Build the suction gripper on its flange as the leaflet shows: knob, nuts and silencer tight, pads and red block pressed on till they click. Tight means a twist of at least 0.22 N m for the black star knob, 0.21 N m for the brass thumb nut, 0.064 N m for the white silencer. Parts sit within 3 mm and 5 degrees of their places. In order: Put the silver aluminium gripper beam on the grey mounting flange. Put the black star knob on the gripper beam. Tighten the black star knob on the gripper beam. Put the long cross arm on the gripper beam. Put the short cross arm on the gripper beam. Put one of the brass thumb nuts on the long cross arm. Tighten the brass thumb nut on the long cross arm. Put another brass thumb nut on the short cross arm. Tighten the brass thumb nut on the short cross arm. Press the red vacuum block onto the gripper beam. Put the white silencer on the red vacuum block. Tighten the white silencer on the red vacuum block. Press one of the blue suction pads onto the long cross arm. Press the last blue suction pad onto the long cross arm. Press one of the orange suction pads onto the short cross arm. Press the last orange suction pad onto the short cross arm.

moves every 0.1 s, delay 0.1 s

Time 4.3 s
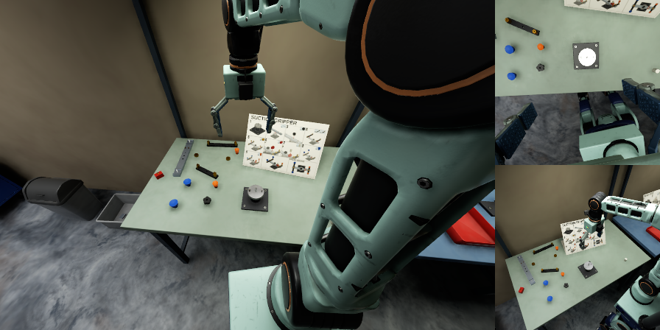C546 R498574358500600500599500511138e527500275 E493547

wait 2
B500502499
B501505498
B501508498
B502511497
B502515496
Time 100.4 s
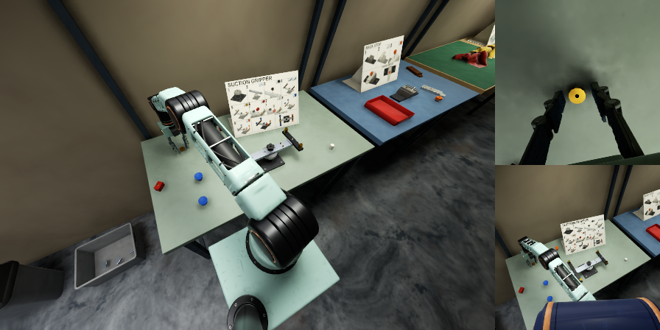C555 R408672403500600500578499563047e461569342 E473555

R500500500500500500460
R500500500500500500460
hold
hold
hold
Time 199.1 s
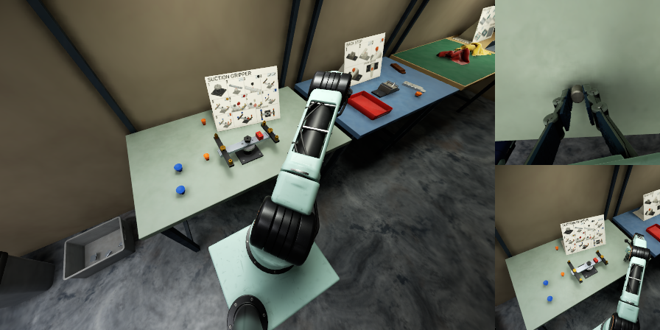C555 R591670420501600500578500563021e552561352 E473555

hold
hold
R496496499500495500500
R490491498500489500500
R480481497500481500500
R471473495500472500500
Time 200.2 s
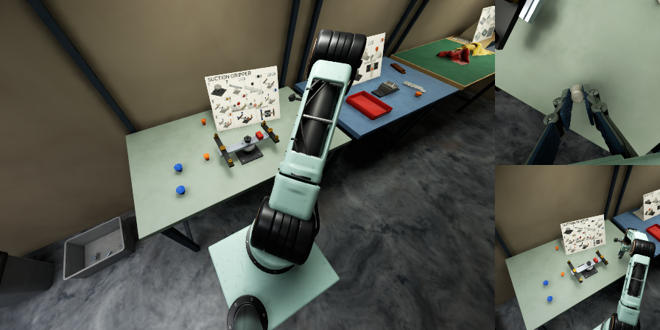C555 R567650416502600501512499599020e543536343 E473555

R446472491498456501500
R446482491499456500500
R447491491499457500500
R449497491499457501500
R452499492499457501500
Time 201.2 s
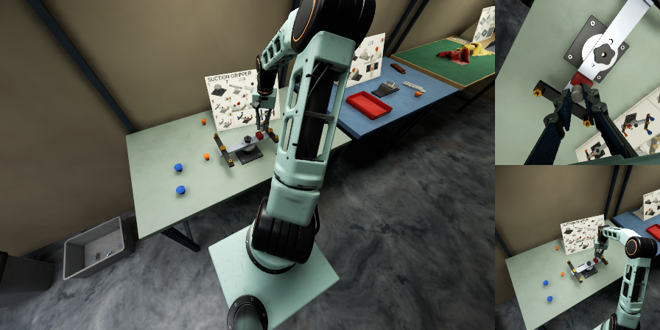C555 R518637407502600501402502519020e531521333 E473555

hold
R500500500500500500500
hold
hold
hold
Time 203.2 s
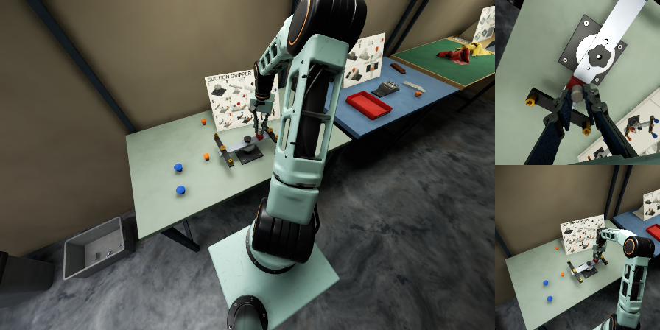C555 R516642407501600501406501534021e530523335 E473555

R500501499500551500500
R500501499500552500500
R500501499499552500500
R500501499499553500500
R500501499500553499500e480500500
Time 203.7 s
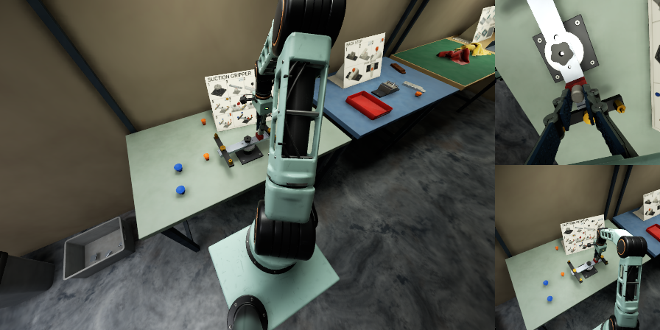C555 R516642407500600500476500597021e522522335 E473555

R500501499500553499500
R500501499499553500500
R500501499499553500500
R500501499500553500500
R500501499500553500500
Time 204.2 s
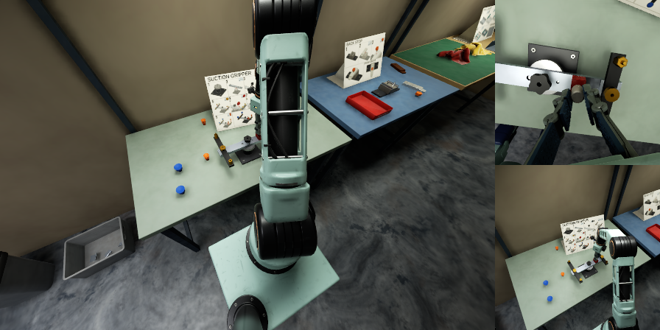C555 R516642407500600500563500578021e513522335 E473555

R500501499500553500500
R500501499499553500500
R500501499499552500500
R500501499500553500500
R500501499500553500500
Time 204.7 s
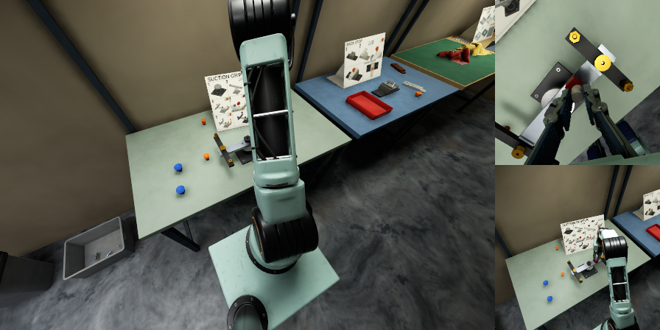C555 R515642407500600500598500478021e505523335 E473555

R500501499499552500500
R500501499499552500500e479506501
R500501499500553499500
R500501499500553499500
R500501499500553500500
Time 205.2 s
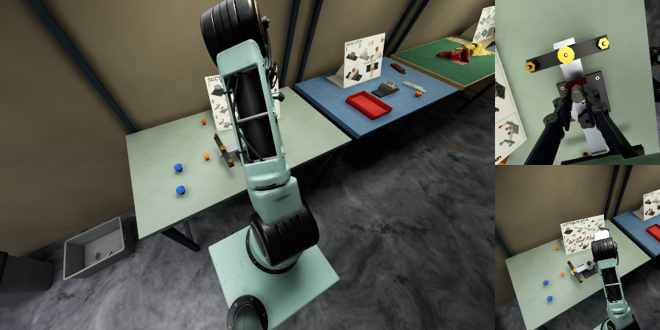C555 R515642407500600501533501406021e495525335 E473555

R500501499500552500500
R500501500500553500500
R500501500500553500500
R500501500500553500500
R500501500499553499500
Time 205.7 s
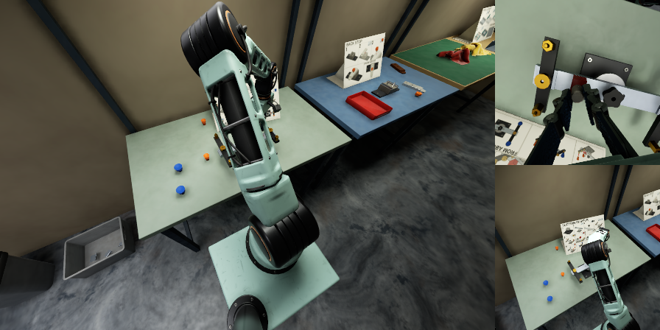C555 R515642407500600501438501422021e486530335 E473555

R501501500499553499500
R501501499500552500500
R501501499501550500500
R500500499500538499500
R500500500499525499500
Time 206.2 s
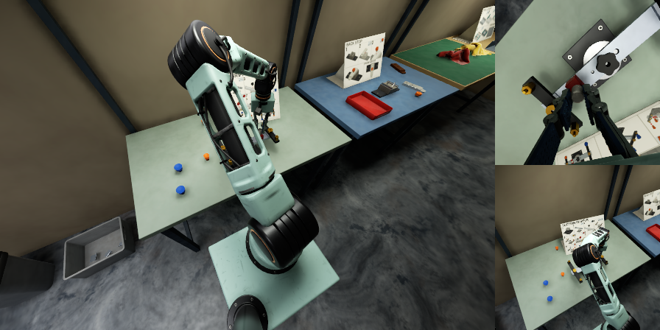C555 R515642407500600501400500506021e478535336 E473555

R501500500499513500500
R501500500500504500500
hold
hold
R501500500500500500511
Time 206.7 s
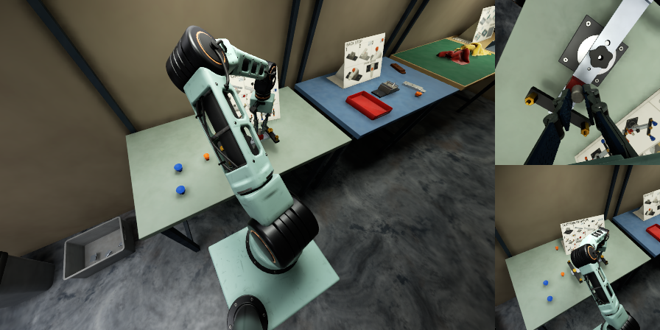C555 R515642407500600501403500524021e476537336 E473555

hold
hold
R499500500
R499500500500495500500
R500500500500486500500
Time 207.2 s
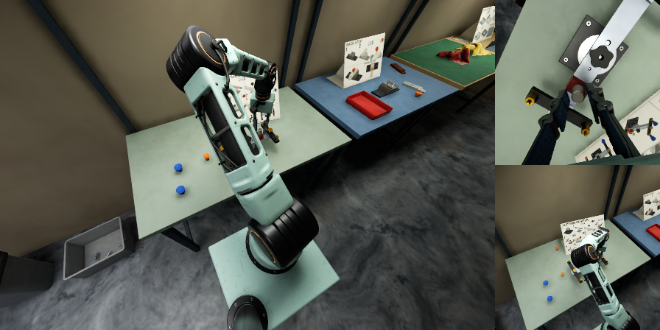C555 R515642407500600501403500523032e476537336 E473555

R501500500500474500500e504496499
R500501500500460500500
R499500500500451500500
R500499500500448500500
R500500499499447500500
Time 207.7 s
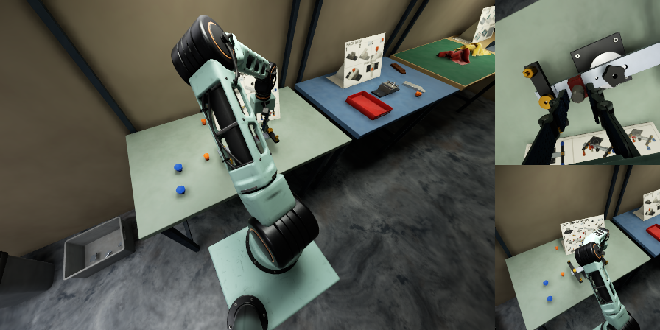C555 R515642407500600501410501456032e480534336 E473555

R500500500500448500500
R499500500500448500500
R500500500500447500500
R500500500500447500500
R500499500500448500500
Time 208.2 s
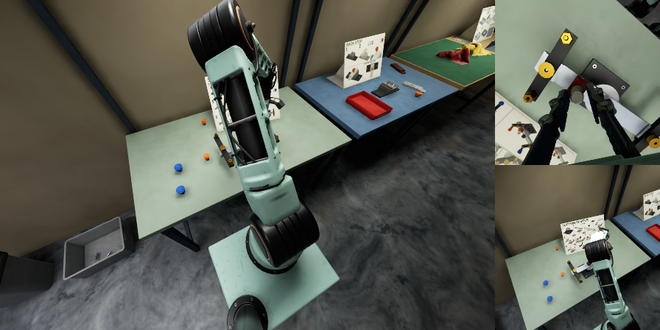C555 R515642407500600501489501401032e490528335 E473555

R500500500499448500500
R500500500500447500500
R500500500500447500500
R500499500500447500500e513496500
R500500500499448500500
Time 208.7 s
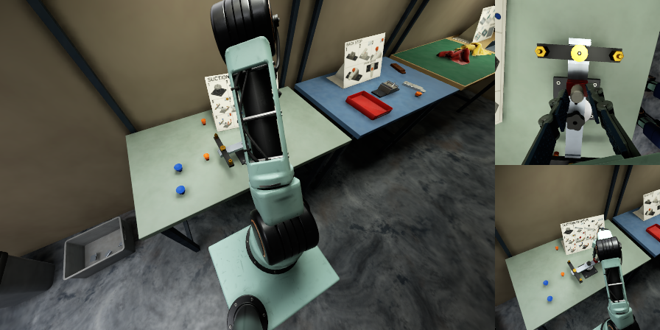C555 R515642407501600501578500438032e499524335 E473555

R500501500499448500500
R500500500500447500500
R500499500500448500500
R500499500500448500500
R500500500500448500500
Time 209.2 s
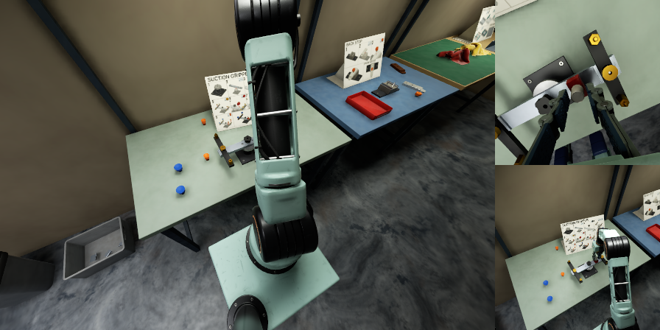C555 R515642407501600500595499533032e507522335 E473555

R500501500499447500500
R500500500499447500500
R500500500500447500500
R500500500500448501500
R500500500499448500500
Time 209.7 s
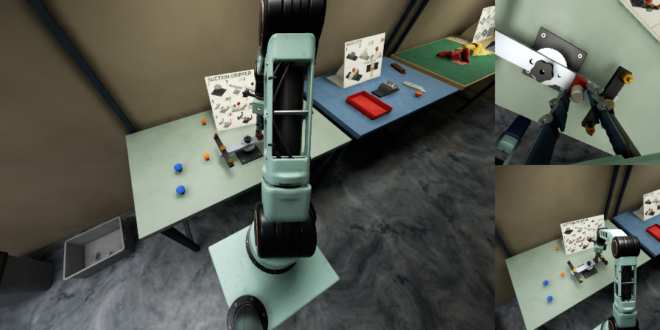C555 R516642407501600501522499597032e516521335 E473555

R500500500500448500500
R499500500500448500500
R500500500500448500500
R500500500500448500500e513502501
R500500500499449500500
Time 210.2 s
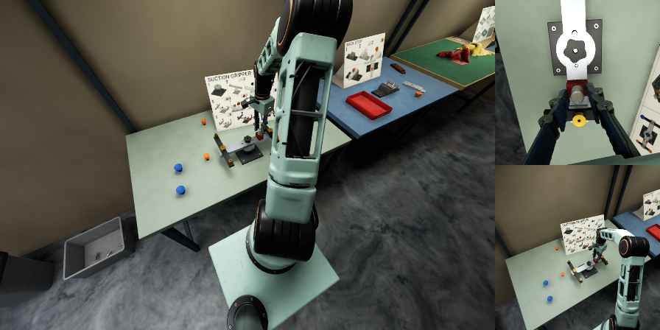C555 R516642407501600500430501571032e525522335 E473555

R500500500499456500500
R500500500500468501500
R500500500500481501500
R500500499500493500500
R500500500
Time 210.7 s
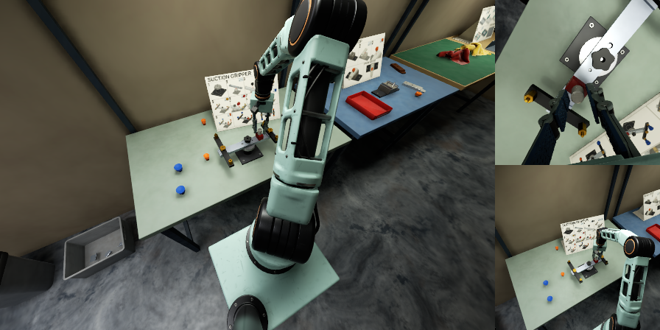C555 R516642407501600500401501517032e531523336 E473555

hold
R500500500500500500486
hold
hold
R500500500
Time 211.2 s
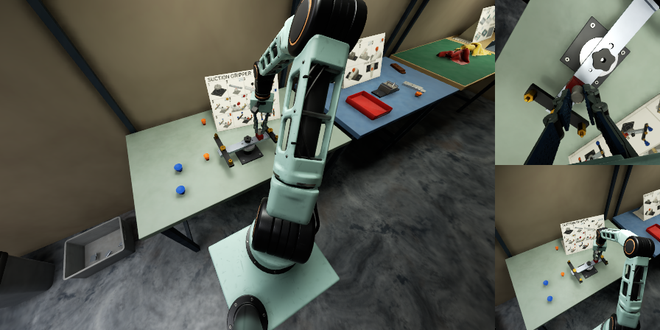C555 R516642407501600500401501517021e531523336 E473555

R500500500500505500500
R500500500500514500500
R500500500500526500500
R500500500500540500500
R500500500500549500500
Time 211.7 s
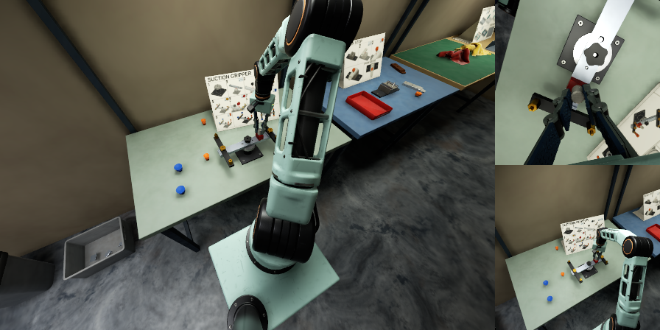C555 R516642407501600500411501545021e529523336 E473555

R500500500500552500500
R500500500500553500500
R500500500500552499500
R500500500500553499500
R500500500500552500500
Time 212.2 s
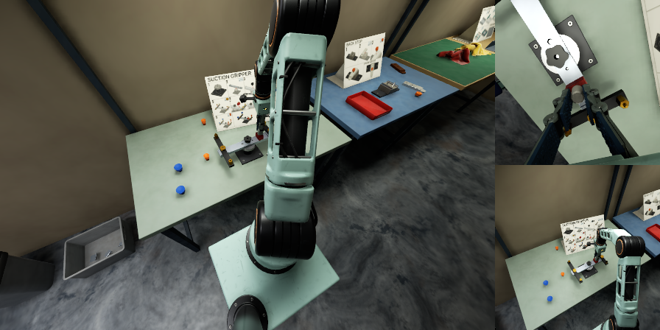C555 R516642407501600500489500599021e521522335 E473555

R500500499500553500500
R500500499500552499500
R500500499500553499500
R500500499500553500500
R500500499500553500500
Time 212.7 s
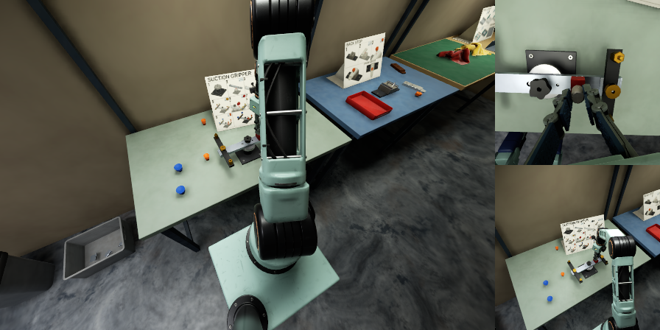C555 R515642407500600500579499562021e512522335 E473555

R500500499500552500500
R500500499500553500500e480504500
R500500499500552500500
R500500499499553499500
R500500499499553500500
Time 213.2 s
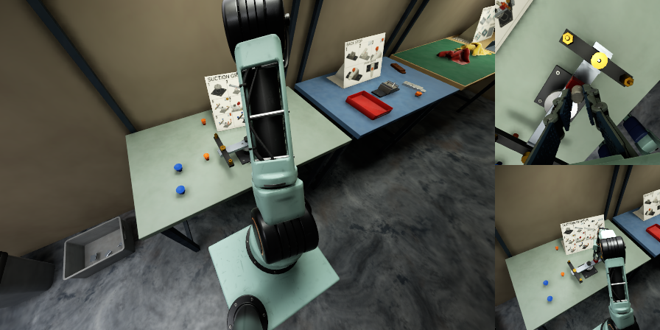C555 R515642407500600501594500467021e503523335 E473555

R500500499500552500500
R500500499500552499500
R499500499500552499500
R499500499500552500500
R500500499500553500500
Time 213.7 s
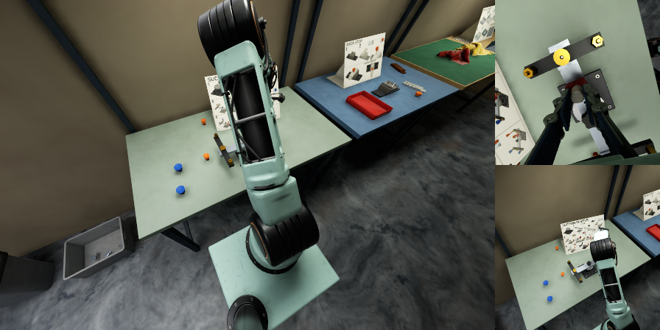C555 R515642407500600501522500402021e494526335 E473555

R499500499500552500500
R499500500500553500500
R499500500500553500500
R499500500500552499500
R500500500500552499500
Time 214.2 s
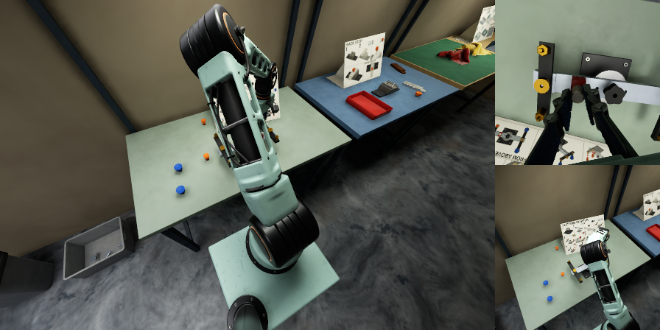C555 R515642407500600501429500430021e485530336 E473555

R500500500500552500500
R500500500500551500500e483513501
R500500500500544500500
R500500500500532499500
R500500500500519499500
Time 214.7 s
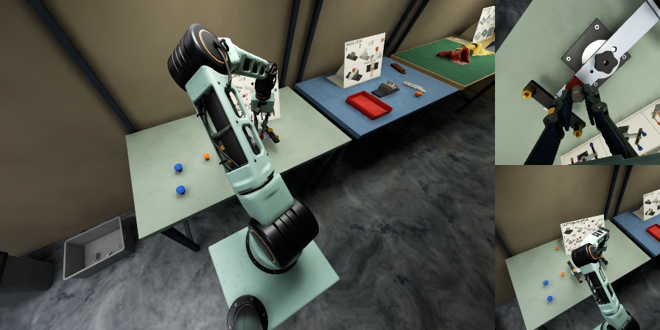C555 R515642407500600500401500513021e477537336 E473555

hold
hold
R500500500500500500500
hold
R500500500500500500511
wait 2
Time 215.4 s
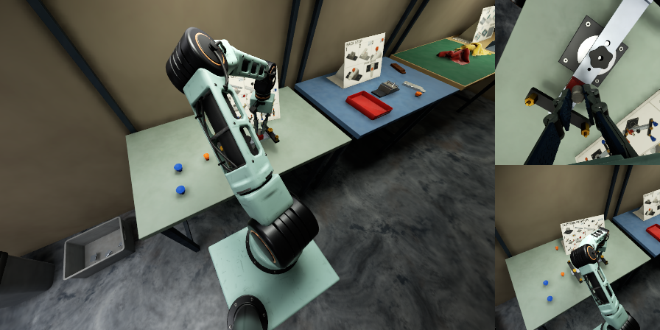C555 R515642407500600500403500524021e476538336 E473555

hold
R500500500500495500500
R500500500500487500500
R501500500500474500500
R501500500500460500500
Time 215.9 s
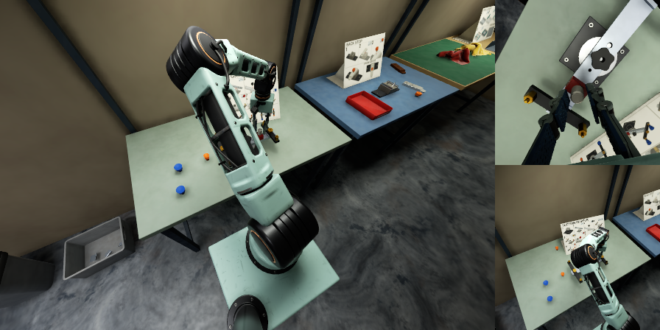C555 R515642407500600500401500515032e476537336 E473555

R500500500500451500500
R500499500500448500500
R499499500500448500500
R500500500500448500500e513491499
R500500500500448500500
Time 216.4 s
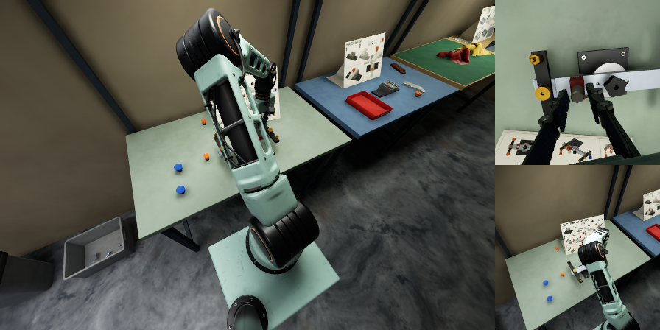C555 R515642407500600501427501432032e484531336 E473555

R500500500500448500500
R500500500500447500500
R500500500500448500500
R500500500499448500500
R500500500499448500500
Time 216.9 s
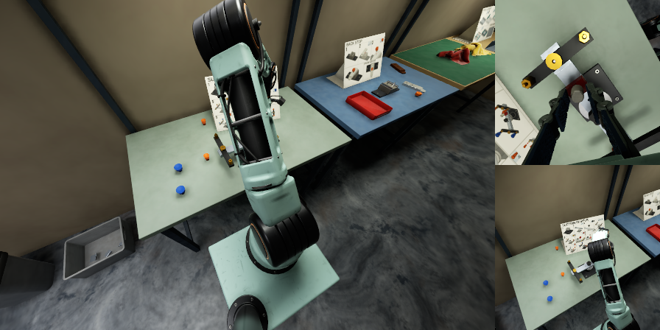C555 R515642407500600501519501402032e493526335 E473555

R500500500500448500500
R500500500500447501500
R500499500500447501500
R500500500500447500500
R500500499500448500500
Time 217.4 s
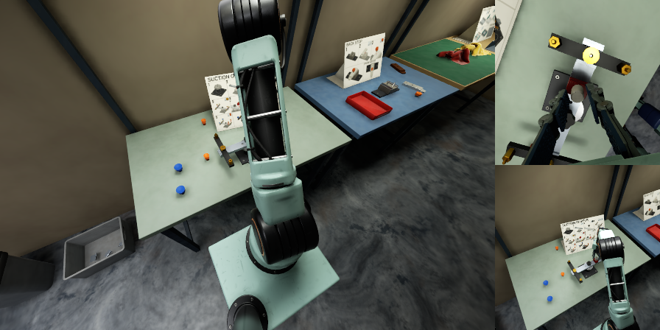C555 R515642407500600501593500463032e502523335 E473555

R500500500500448500500e512498500
R501500500500448500500
R500500500499448500500
R500500500499448500500
R500501500500448500500
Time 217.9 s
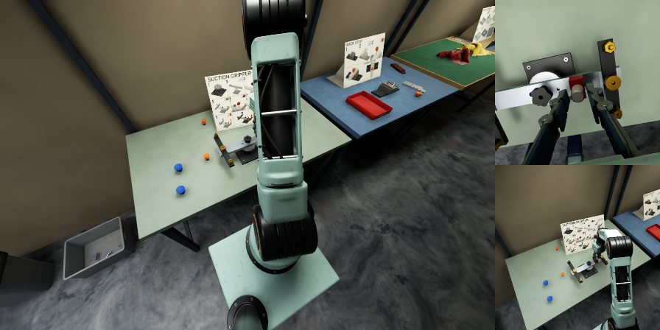C555 R516642407500600500586500550032e510522335 E473555

R500500500500448500500
R500500500500447500500
R500500500500448500500
R500500500500448500500
R500500500500447500500
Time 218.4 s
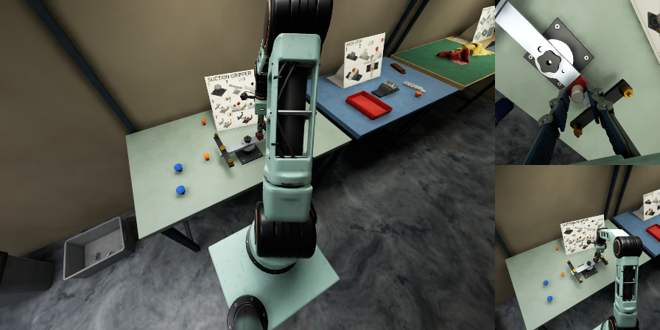C555 R516642407501600500504500600032e519522335 E473555

R500500500500448501500
R500500500499448501500
R500500500500449500500
R500500500500456500500
R500500500500468500500
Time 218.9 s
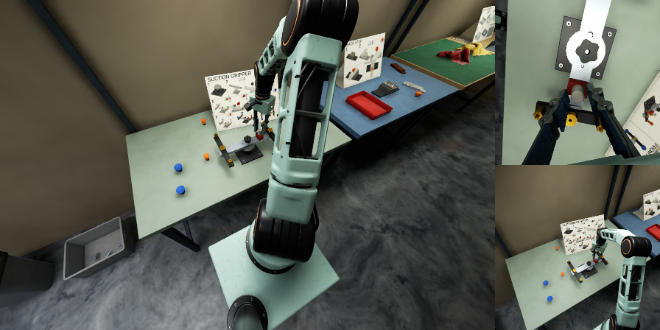C555 R516642407501600500413501549032e528523336 E473555

R500500500500481500500
R500500500500492500500
hold
hold
R500501500500501500486
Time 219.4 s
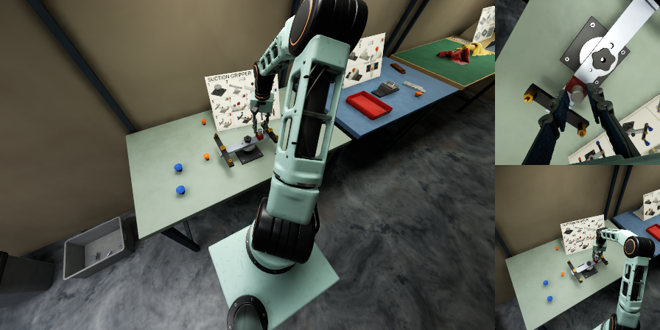C555 R516642407501600500401501517032e531523336 E473555

hold
hold
hold
hold
hold
R500500500500505500500
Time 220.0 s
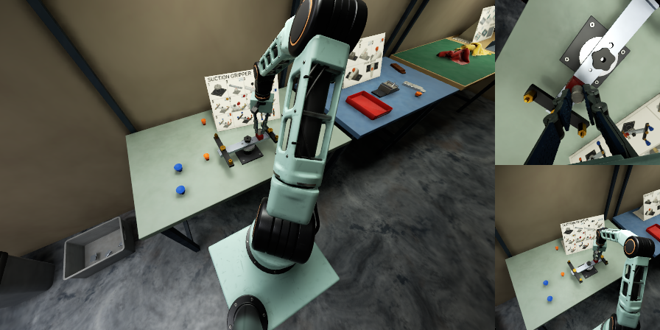C555 R516642407501600500402501518021e531524336 E473555

R500500500500513500500
R500500500500526500500
R500500500500540500500
R500500500500549500500
R500500500500552500500
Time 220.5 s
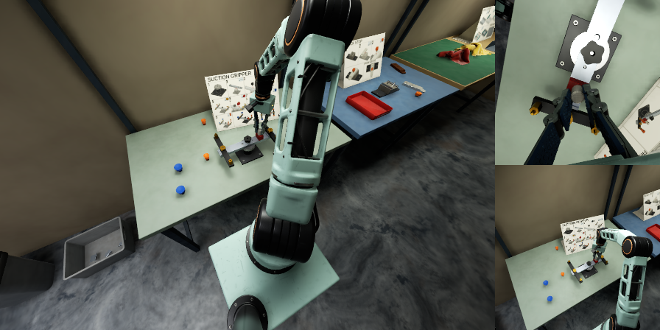C555 R516642407501600500416501554021e528523336 E473555

R500500499500552500500e480497499
R500500499500552499500
R500499499500552499500
R500499499500553500500
R500499499500552500500
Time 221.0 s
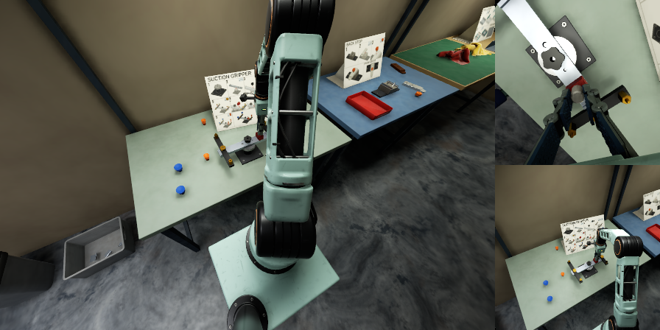C555 R516642407501600500501500600021e518522335 E473555

R500500499500552499500
R500500499500553499500
R500499499500552500500
R500499499500552500500
R500499499500553500500
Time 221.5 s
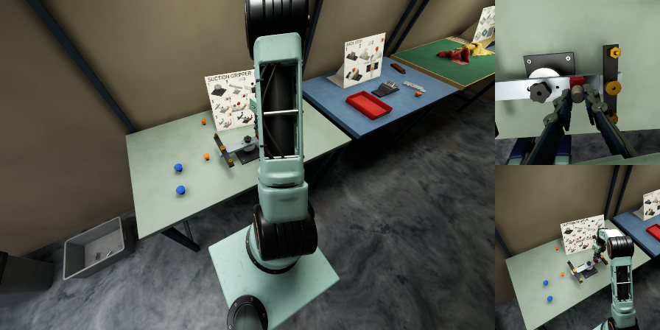C555 R516642407500600501585499553021e510522335 E473555

R500499499500553500500
R500499499500553500500
R500499499500553500500
R500499499500553500500
R500499499500552500500
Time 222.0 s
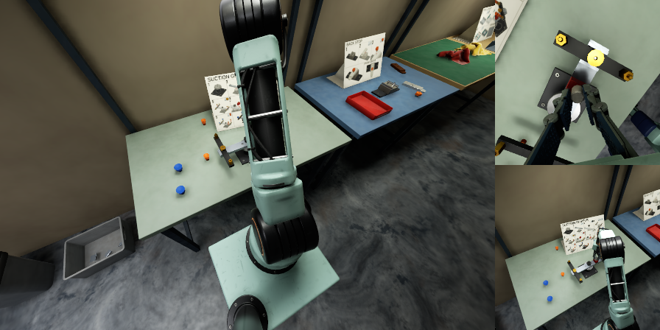C555 R515642407500600501590500456021e501523335 E473555

R500499499500552500500
R500499499500553500500
R500499499500553500500
R500499499500553500500
R500499499500552500500
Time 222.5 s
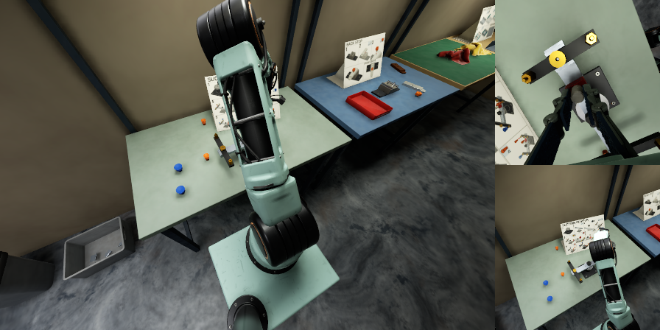C555 R515642407500600501510501401021e492527335 E473555

R500499500500551499490
R500499500500552499500e479512501
R500499500500544500500
R500499500500532500500
R500498500500519500500
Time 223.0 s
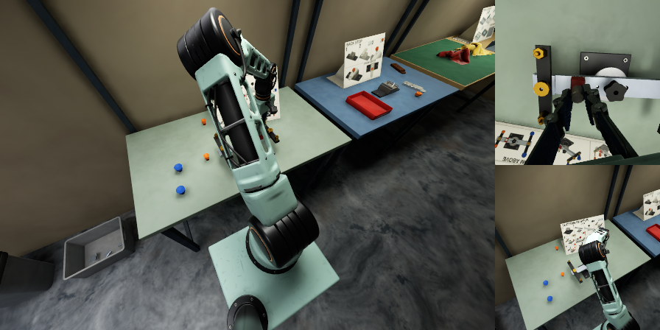C555 R515642407500600501425500434020e483532336 E473555

R500497500500507500500
R500496500
hold
R500496500500500500500
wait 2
R500498500500506500500
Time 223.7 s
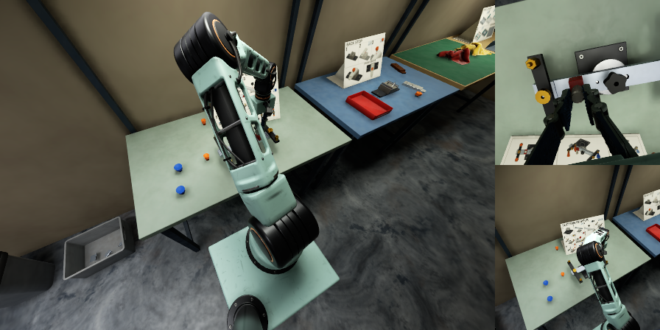C555 R515642407500600500415500448020e482533336 E473555

R500500500500514500500
R500500500500524500500
R500501500500532500500
R500501500500536500500
R500500500500535500500
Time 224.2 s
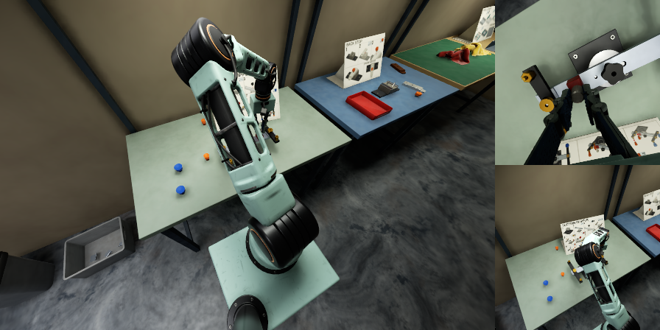C555 R515642407500600500402500480020e479535336 E473555

R500500500500527500500
R500500499500518500500
R500501499500510499500
hold
hold
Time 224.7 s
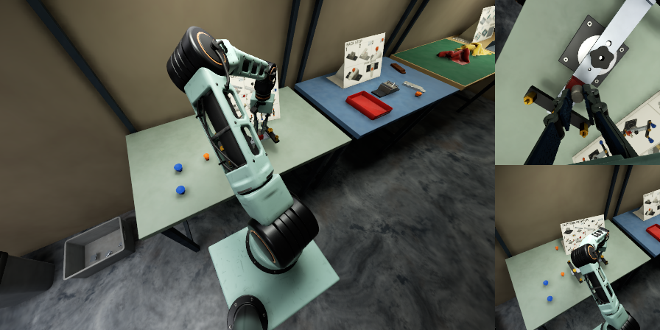C555 R515642407500600501402500522020e476538336 E473555

R500501499500501500515
hold
hold
hold
R500499500
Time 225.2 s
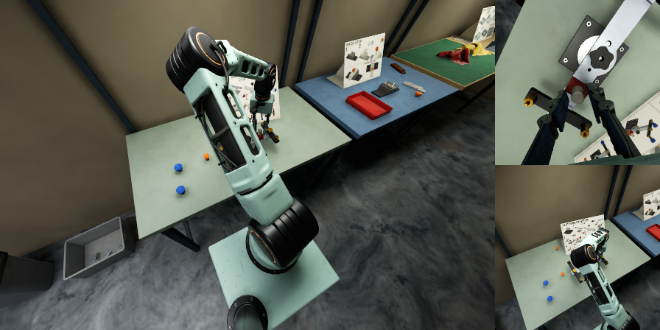C555 R515643407500600501403500523036e476538336 E473555

R499495496500496500500
R497490490500490500500
R493485480500480500500
R486482472499471500500
R477487465499465500500e496472466
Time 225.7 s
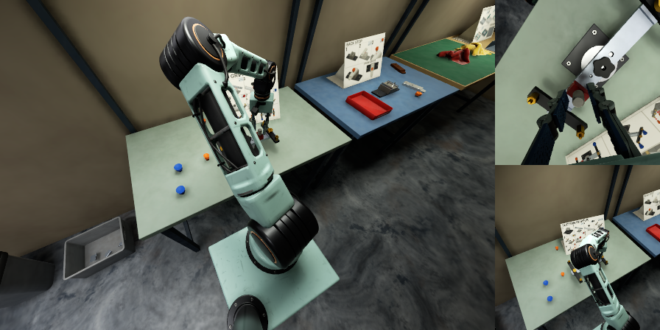C555 R513639402500600501400500506036e476532331 E473555

R469494461500460500500
R463498461500458500500
R459499462499457500524
R457500465499457499500
R455500466499457499500
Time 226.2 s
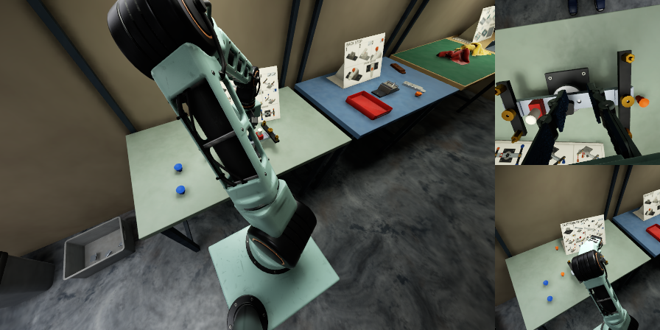C555 R496635382499600501423500437036e476516311 E473555

R454500467499458500500
R454500468499458500500
R454500470499458500500
R452500471499458501500
R452501472499459501500
